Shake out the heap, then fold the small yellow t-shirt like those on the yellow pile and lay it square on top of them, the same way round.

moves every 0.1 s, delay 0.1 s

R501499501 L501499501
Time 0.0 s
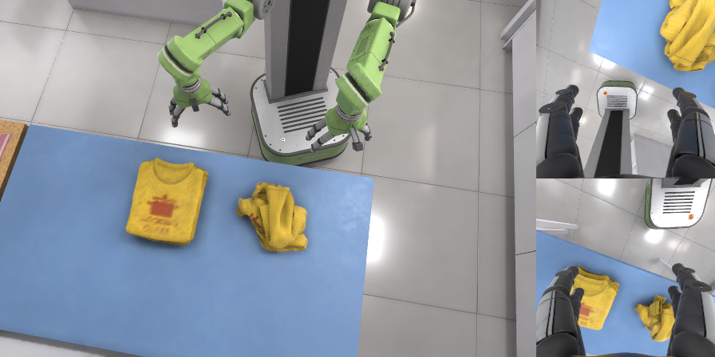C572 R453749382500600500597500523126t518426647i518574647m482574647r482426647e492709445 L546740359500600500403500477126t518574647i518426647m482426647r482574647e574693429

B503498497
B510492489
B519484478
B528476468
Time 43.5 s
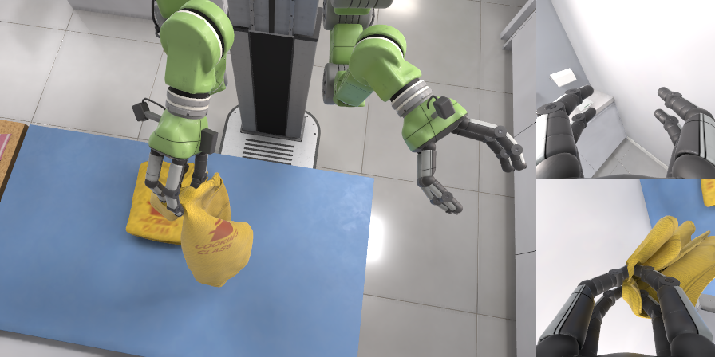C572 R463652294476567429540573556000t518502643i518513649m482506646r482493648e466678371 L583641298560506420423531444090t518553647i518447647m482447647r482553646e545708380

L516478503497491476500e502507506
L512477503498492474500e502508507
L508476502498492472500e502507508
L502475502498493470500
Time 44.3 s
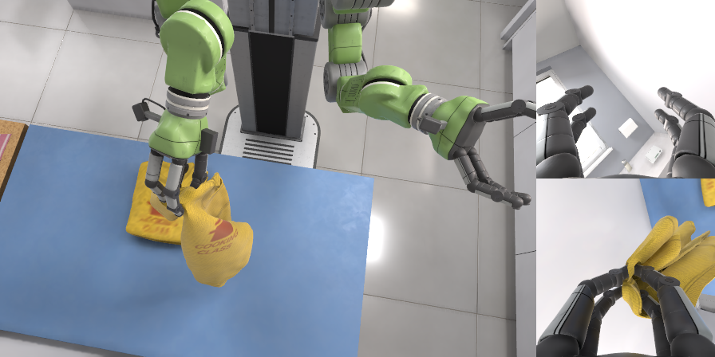C572 R463652294477567429540573556000t518502643i518513649m482506646r482493648e466678371 L587620298557450435482569430090t518553647i518447647m482447647r482553646e547714386

L471493494501498465500
L466500492502499465500
L462506491502500465500
L459514491503502465500
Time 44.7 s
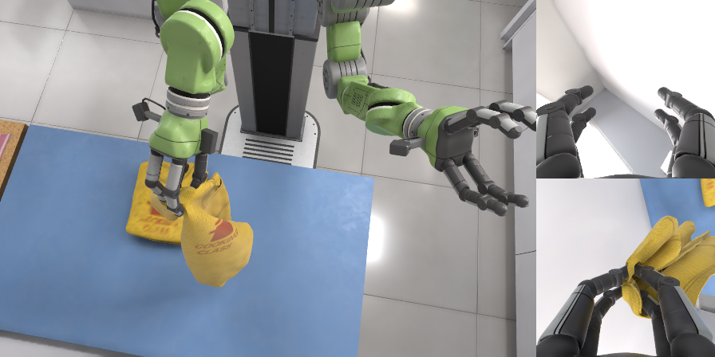C572 R464652294476567429540573556000t518502643i518513649m482506646r482493648e466678371 L573618294528429435521570432090t518553647i518447647m482447647r482553646e547717390

L457523490504503466500
L456531491504504466500
L456537493504505467500e499506508
L458544495505506468500e499503510
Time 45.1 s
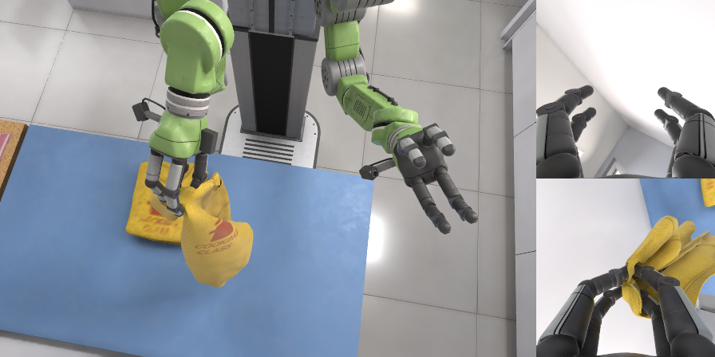C572 R463652294477567429540573556000t518502643i518513649m482506646r482493648e466678371 L554629290488428431551555434090t518553647i518447646m482447647r482553646e547720394

L460550498505507469500e499503510
L463555501506508470500e499503508
L467558504506509471500e498503508
L471559507506509473500
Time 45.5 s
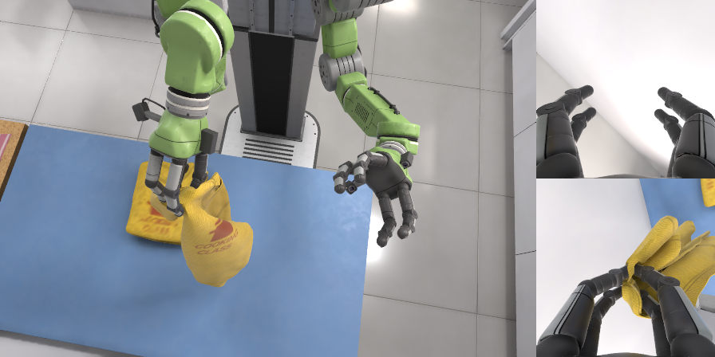C572 R463652294477567429540573556000t518502643i518513649m482506646r482493648e466678371 L536652289453447430564534431090t518553647i518447646m482447647r482553646e546721399

L475559510506510474500
L478559513506510476500
L482557515505510478500
L486555516505510480500
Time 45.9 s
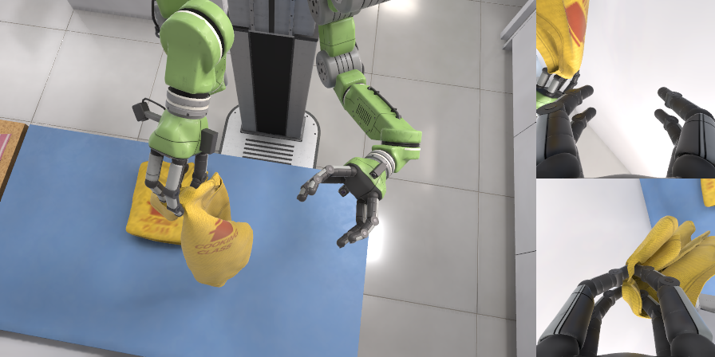C572 R463652294476567429540573556000t518502643i518513649m482506646r482493648e466678371 L525679294429475435564516425090t518553647i518447646m482447647r482553646e545723403

L489550517505509482500
L491546518505509483500
L494541517504508485500
L496536516504507487500
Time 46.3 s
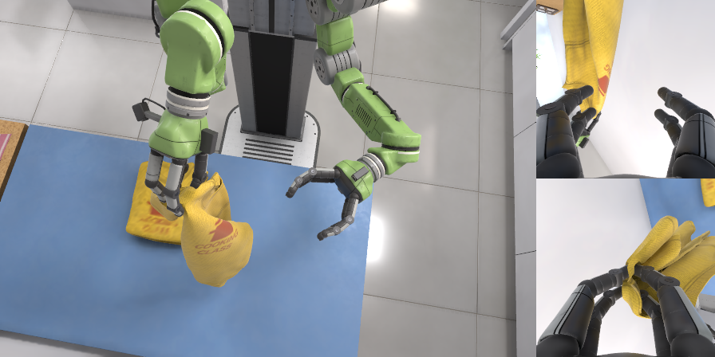C572 R463652294477567429540573556000t518502643i518513649m482506646r482493648e466678371 L521701301417499444556505417090t518553647i518447646m482447647r482553646e544724405

L497531515503507489500
L498525513503506491500
L499519511502504493500
L499514509502503495500
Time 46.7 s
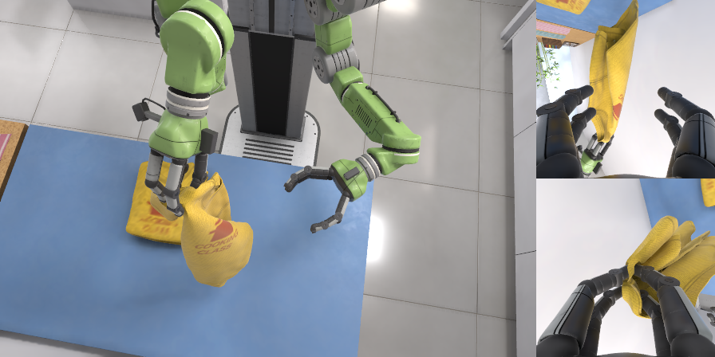C572 R463652294476567429540573556000t518502643i518513649m482506646r482493648e466678371 L520715307414514451549501413090t518553647i518447646m482447647r482553646e543724407

L499508506501502497500
L500504503
hold
L499499501
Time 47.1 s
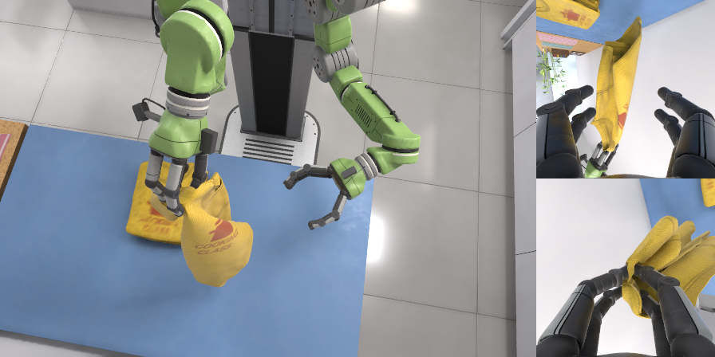C572 R463652294477567429540573556000t518502643i518513649m482506646r482493648e466678371 L520718309413517453547500412090t518553647i518447646m482447647r482553646e543724407

hold
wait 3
L500500500
hold
hold
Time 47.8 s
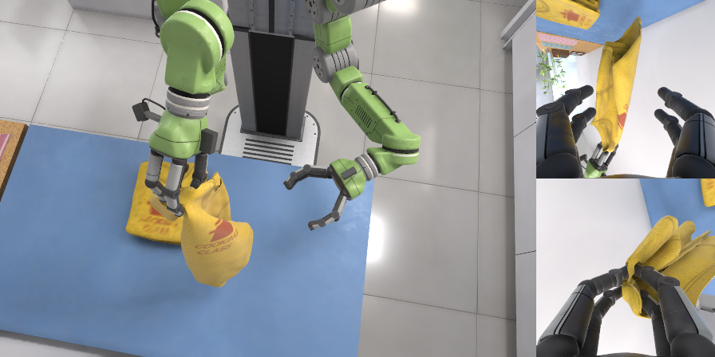C572 R464652294477567429540573556000t518502643i518513649m482506646r482493648e466678371 L520718309413517453547500412090t518553647i518447646m482447647r482553646e543724407

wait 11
Le503514495
L497498502t500497500i500504500m500503500r500496500
L489496504500498500500t500491500i500510500m500509500r500490500
L481495506499495501500t500489500i500512500m500512500r500488500
L478495507499494502500t500491500i500512500m500512500r500488500
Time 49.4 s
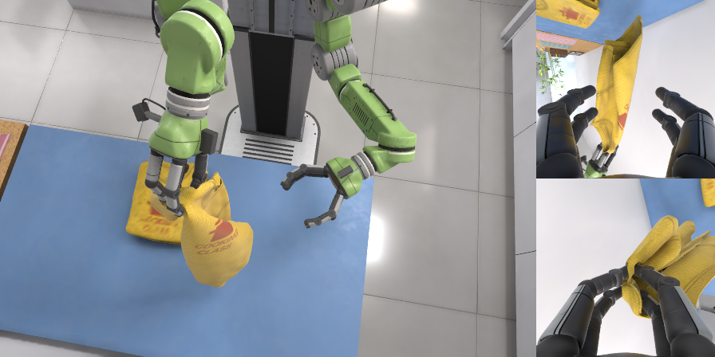C572 R464652294476567429540573556000t518502643i518513649m482506646r482493648e466678371 L515717310415517450550500414075t518545647i518455646m482454647r482545646e542724411

L478494507499495502500t500495500i500510500m500511500r500490500
L479494506498495501500t500496500i500505500m500505500r500495500
L479495506498495501500i500504500m500504500r500496500
L479494507499494502500t500496500m500502500
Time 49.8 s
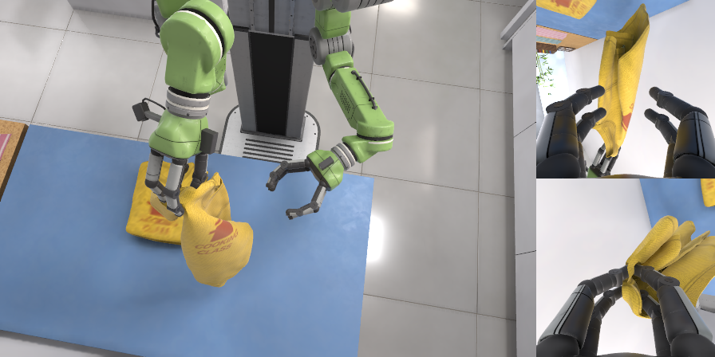C572 R464652294476567429540573556000t518502643i518513649m482506646r482493648e466678371 L506715312419514444557499418060t518539647i518463647m482463647r482537647e541723421

L479494507499494502500t500498500i500503500m500503500r500497500
L479495506499495501500t500492498i500512498m500512498r500488498
L500500501500500500500t500499500i500501500m500501500r500499500
Lt500492499i500509499m500509499r500491499
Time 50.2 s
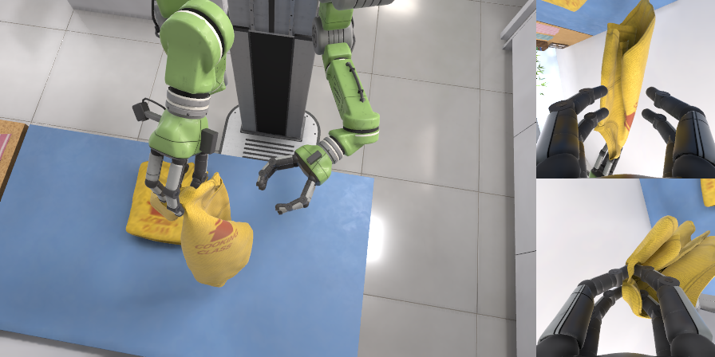C572 R464652294476567430540573556000t518502643i518513649m482506646r482493648e466678371 L503714313421513440560499420047t518533646i518470646m482470646r482529646e542722425

L500500501t500488498i500514497m500514497r500486497
Lt500483496i500521494m500521494r500479494
hold
Lt500507502i500488503m500489503r500512503
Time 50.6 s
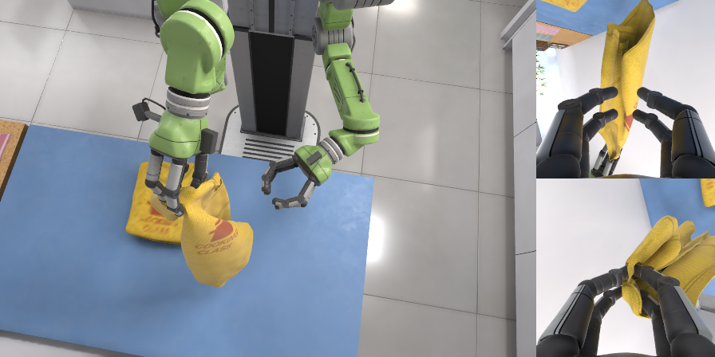C572 R464652294477567429540573556000t518502643i518513649m482506646r482493648e466678371 L503714313421513440560499420015t518519643i518487641m482487642r482513641e542722425

Lt500516503i500478505m500478505r500522505
hold
Lt500508501
hold
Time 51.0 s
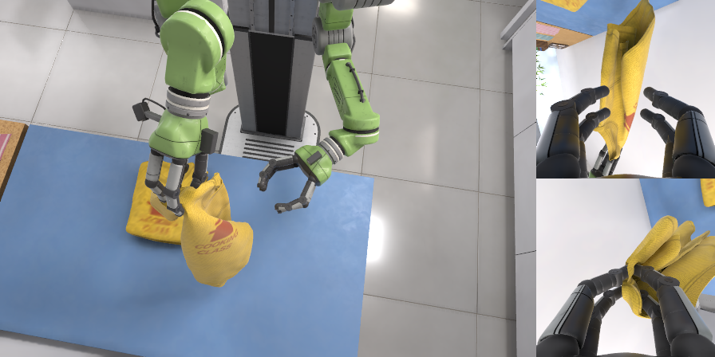C572 R464652294477567430540573556000t518502643i518512649m482506646r482493648e466678371 L503714313421513440560499420051t518534646i518467646m482467647r482533646e542722425

hold
hold
hold
hold
hold
hold
hold
Rm500467479
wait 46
R500499498 L500499497
R502499494 L500498493
R503499491e500496498 L500499491e501502494
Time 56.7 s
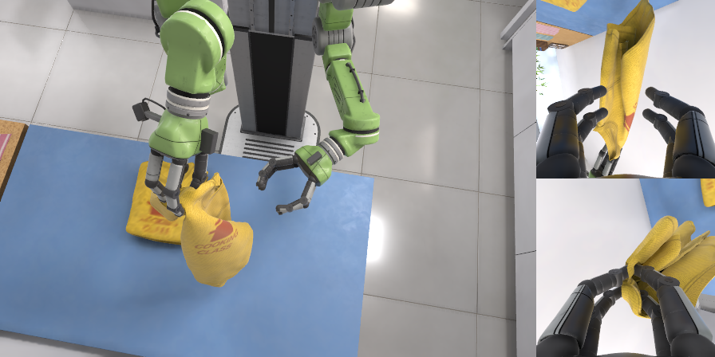C572 R464652294476567430540573556000t518503643i518513649m482505646r482492648e466678370 L503713312421513440560499420053t518535646i518465646m482465647r482534646e543723423

R504500489 L501500490e502503491
R505500484 L501500489e502503491
R507501478 L501500488
R508501476 L501501488
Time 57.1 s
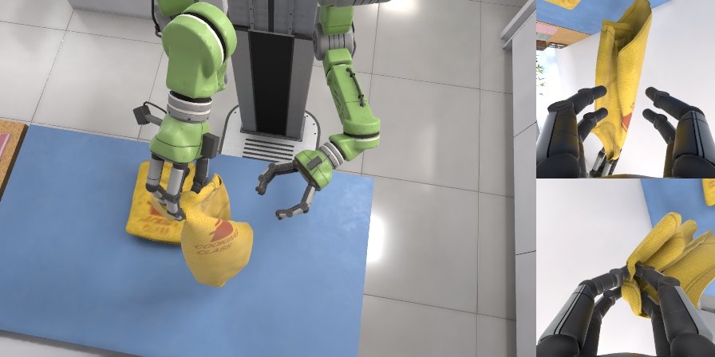C572 R464651291476567430540573555000t519504642i518514649m482505646r482492648e467676368 L503713308421513440560499420053t518535646i518465646m482465647r482534646e543724418

R509502475 L502501488
R510502475 L502501488
R511502476 L502500488
R511501476 L500500489500499501500
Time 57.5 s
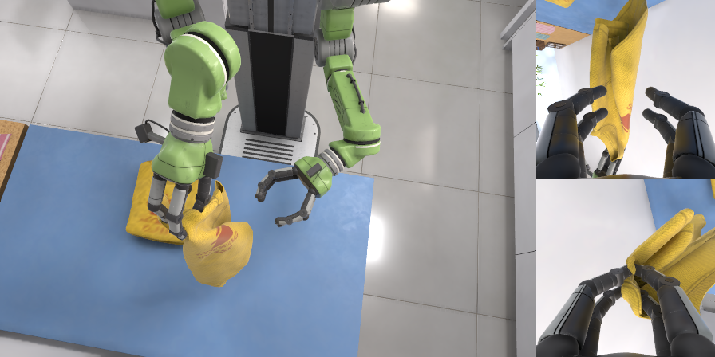C572 R466651283476567430540573556000t520504642i518514649m482505646r482492648e468674364 L502712304421513440560499420053t518535646i518465646m482465647r482534646e544724414

R511502475 L499500490500498501500
R512502475 L498499491500498501500
R512502476 L498499491500498501500
R513502475 L498500490499498501500
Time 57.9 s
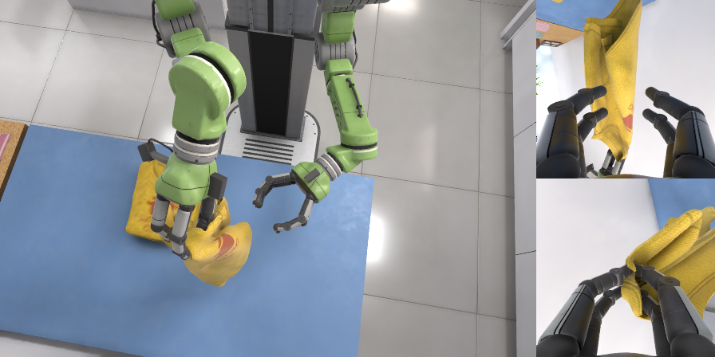C572 R467651276475567430540573556000t521504642i518513649m482505646r482492648e469672360 L501712301422512439562499421053t518535646i518465646m482465647r482534646e545725413

R513501476 L498500490499497501500
R512501480 L498499491
R511501484 L498499491500498501500
R510501486 L498499492500498501500
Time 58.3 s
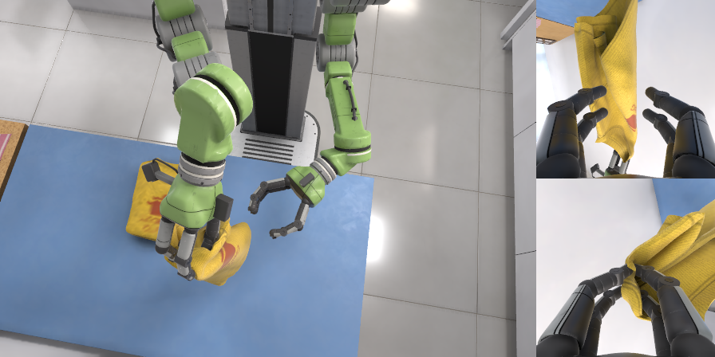C572 R470651269476567430540573556000t521504642i518513649m482505646r482492648e470669357 L499711297424510436564499423053t518535646i518465646m482465647r482534646e545725411

R508501488 L497499493500498501500
L497498493499498501500
R505500496 L497498493499497501500
L497497494
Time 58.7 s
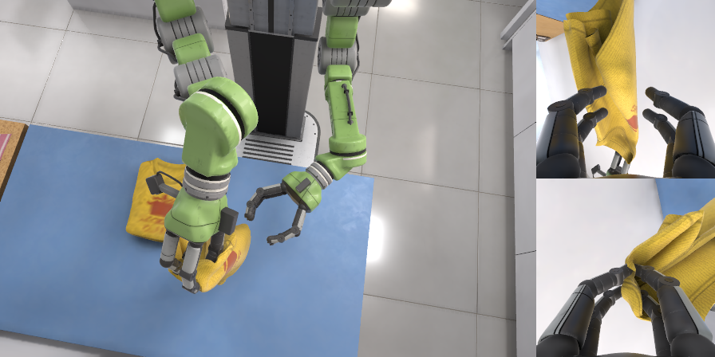C572 R471652265476567430540573556000t521504642i518513649m482505646r482492648e470668355 L497710294426509433567500426053t518535646i518465646m482465647r482534646e546725410

L496497494500498501500
L496498494500498501500
L496498494499498501500
L496498494499498500500
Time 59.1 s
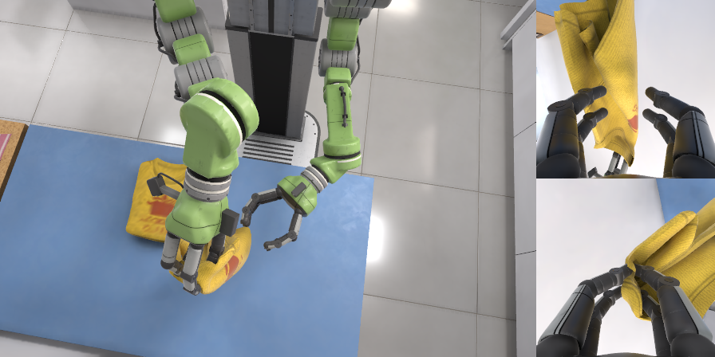C572 R472652265476567430540573556000t521503643i518513649m482505646r482492648e470669355 L495709291428508431569500428053t518535646i518465646m482465647r482534646e546725408

L496498494500498500500
L498498497500498501500
hold
L501499501
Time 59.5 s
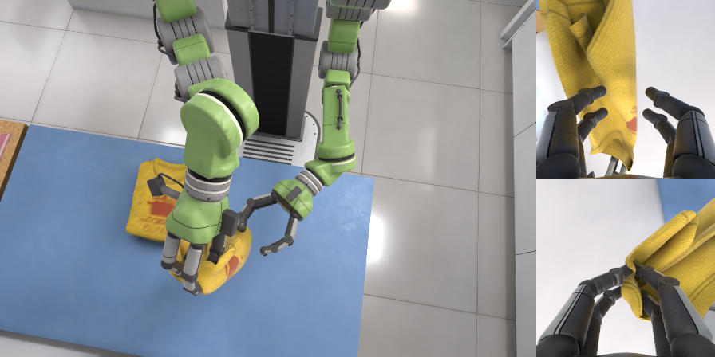C572 R472652265476567430540573556000t521503643i518513649m482505646r482492648e470669356 L493709289430507429571500430053t518535646i518465646m482465647r482534646e546725407

hold
hold
hold
hold
L501500501
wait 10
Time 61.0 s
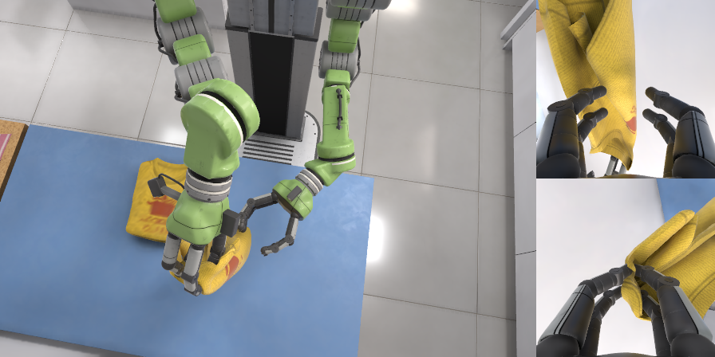C572 R472652265476567430540573556000t521503643i518512649m482505646r482492648e470669356 L494709289430507429571500430053t518535646i518465646m482465647r482534646e546725407

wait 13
R501493501 L501494501
R501488501 L501489501
R501483502 L500487501
R500480502 L500486501
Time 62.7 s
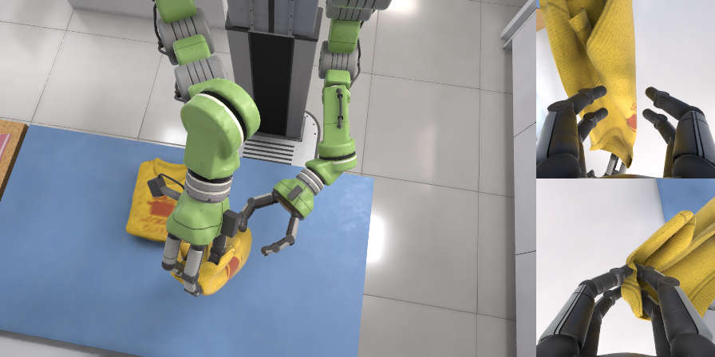C572 R472650264476567430540572556000t521504642i518514650m482505646r482492648e471666355 L494706288430507429571500430053t518535646i518465646m482465647r482534646e546725406

R500480503 L500487502
R500478503 L500487502
R500479503 L500486502
R500480503 L500486502
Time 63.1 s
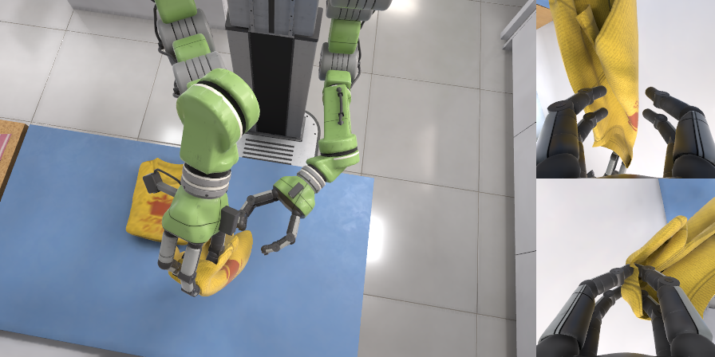C572 R472644264477567430540572556000t520505642i518514650m482506646r482492648e471661354 L494700288430507429571501430053t518535646i518465646m482465647r482534646e546724404

R500481503 L499487501
R499483502 L499488501
R499487502 L500492502
hold
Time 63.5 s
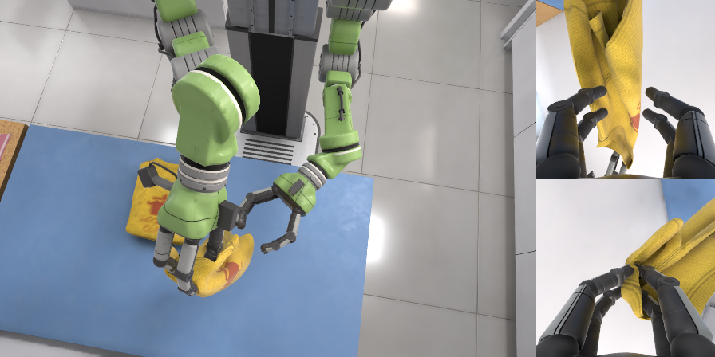C572 R472638264477567429540573556000t520505642i518514650m482506646r482492648e471656353 L494695288430507429571500430053t518535646i518465646m482465647r482534646e545723403

R499497502
hold
hold
hold
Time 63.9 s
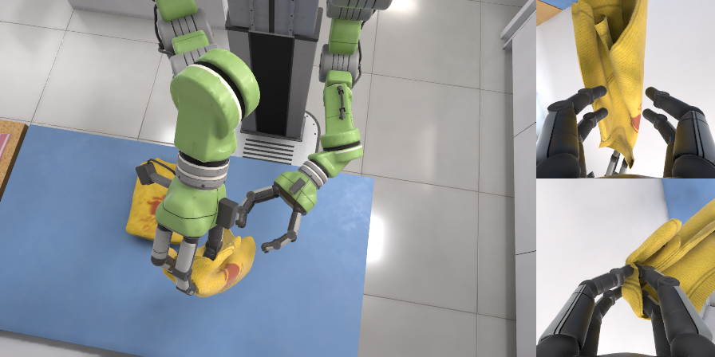C572 R472637264476567429540573556000t520504642i518514650m482506646r482492648e471656353 L494695288430507429571500430053t518535646i518465646m482465647r482534646e545723403

hold
hold
hold
hold
L499499501
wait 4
L498499502
R498499501
hold
hold
